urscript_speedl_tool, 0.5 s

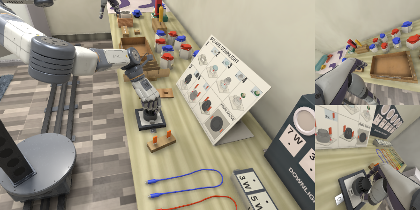R -3 600 649, 0 100 0, 75 0 -66, 31, tips 13 14 124, 15 78 125, 7 43 70, -10 41 61, -22 40 55. L -241 412 1192, 0 100 0, -68 0 -73, 96, tips 15 12 123, 21 -106 124, 4 -106 125, -13 -107 122, -28 -104 102. Base. Camera 1468, 3 67 75, 100 -4 0

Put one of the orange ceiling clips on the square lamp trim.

speedl(in_tool([-0.018, 0.063, -0.075, 0.00, 0.00, -0.61]), a=5) # right
rq_move(195) # right
set_thumb([0.003, 0.011, 0.000]) # right
set_index([0.000, -0.009, 0.000]) # right
set_middle([0.000, 0.002, 0.005]) # right
set_ring([0.000, -0.001, 0.008]) # right
set_little([0.002, -0.003, 0.009]) # right
speedl(in_tool([0.000, 0.000, 0.000, 0.00, 0.00, 0.00]), a=5) # left
rq_move(0) # left
set_thumb([0.000, 0.000, 0.000]) # left
set_index([0.000, 0.000, 0.000]) # left
set_middle([0.000, 0.000, 0.000]) # left
set_ring([0.000, 0.000, 0.000]) # left
set_little([0.000, 0.000, 0.000]) # left
set_base([0.000, 0.000, 0.000])
